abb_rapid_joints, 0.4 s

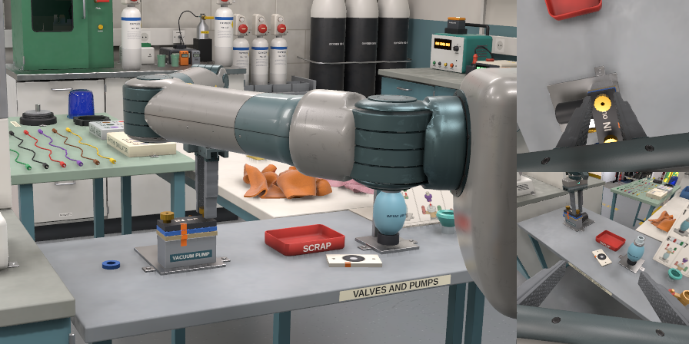R joints 46 28 -19 137 -111 90 16, 535 -60 275, 44 74 -51, 85 -53 -3, 128. L joints 90 55 -89 71 -91 91 -51, 678 512 115, 0 0 -100, -92 -38 0, 38. Torso joints 655. Base. Camera -1016 413 568, 98 0 -22, 0 -100 2
T_ROB_R: MoveAbsJ [46.2,28.1,-19.3,137.3,-110.8,90.2,15.5], vmax, fine, tool0;
T_ROB_R: g_MoveTo 128.0;
T_ROB_L: MoveAbsJ [89.9,55.3,-88.8,71.5,-90.7,90.9,-51.2], vmax, fine, tool0;
T_ROB_L: g_MoveTo 37.9;
Set_torso [655.3];
Set_base [0.0,0.0,0.0];

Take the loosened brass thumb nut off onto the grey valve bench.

T_ROB_L: MoveAbsJ [89.4,55.3,-87.9,71.4,-91.0,91.1,-112.7], vmax, fine, tool0;
Set_base [0.1,0.1,0.0];
